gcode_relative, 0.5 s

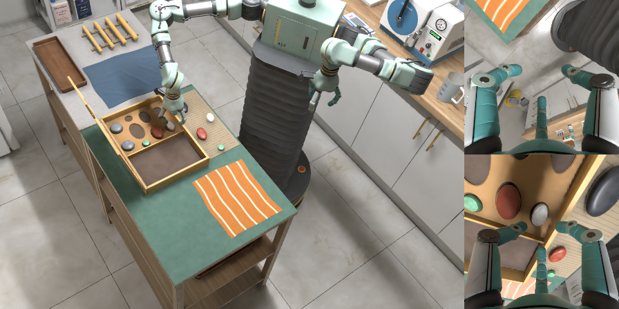R 436 -364 82, 0 0 -100, -79 62 0, 53, tips 0 -35 147, 30 17 147, -30 17 147. L 358 193 422, 0 0 -100, -64 -77 0, 73, tips 0 45 146, 39 -22 146, -39 -22 146. Base. Camera 1543 291 1604, -56 -19 -81, -42 90 9

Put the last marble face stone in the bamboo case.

T1 G91 G1 X-89.0 Y75.0 Z-10.2 A-0.2 B0.2 C-7.8 S54.0
T2 G91 G1 X0.3 Y0.1 Z-0.1 A0.0 B0.0 C0.0 S73.7
